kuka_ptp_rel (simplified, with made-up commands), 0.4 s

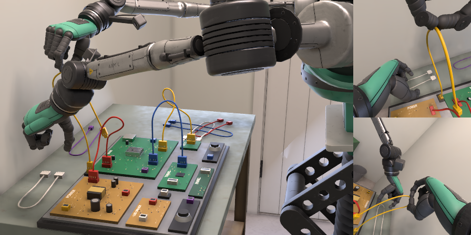R joints 92 2 -77 53 113 -38 -47, 620 204 253, 23 43 -87, 15 87 47, 0, tips 19 40 107, 22 52 109, 6 45 63, -10 43 56, -22 42 51. L joints 111 60 -121 92 84 -30 51, 614 262 115, 5 -37 -93, -99 -11 -1, 27, tips 15 -17 124, 15 -75 125, 6 -44 74, -10 -40 66, -21 -39 59. Torso joints 246. Base. Camera 111 1153 514, 25 -91 -32, -97 -26 0

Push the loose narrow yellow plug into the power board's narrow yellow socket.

R: PTP_REL {A1 1.46, A2 -9.40, A3 -4.36, A4 -13.45, A5 9.15, A6 0.75, A7 -8.05}
L: PTP_REL {A1 0.92, A2 5.76, A3 -0.40, A4 0.82, A5 0.24, A6 -0.94, A7 -1.84}
L: GRIP(26.3)
SET_torso({t1 0.9})
